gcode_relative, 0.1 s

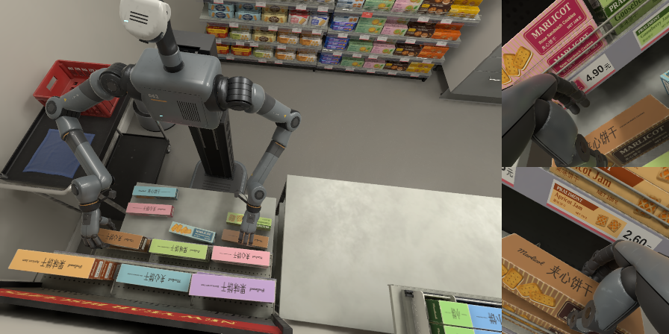R 582 -206 276, 19 22 -96, 98 5 21, 47, tips 17 14 124, 26 78 124, 6 77 124, -15 76 121. L 440 308 107, 26 -5 -97, -97 1 -26, 70, tips 17 -3 124, 27 -89 125, 6 -90 125, -16 -90 121. Base. Camera 662 366 1254, -44 -7 -89, -18 98 1

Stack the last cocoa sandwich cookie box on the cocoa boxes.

T1 G91 G1 X0.7 Y-0.2 Z-1.3 A-0.4 B1.5 C0.7 S32.0
T2 G91 G1 X3.2 Y0.4 Z-7.4 A0.0 B0.0 C0.0 S70.4
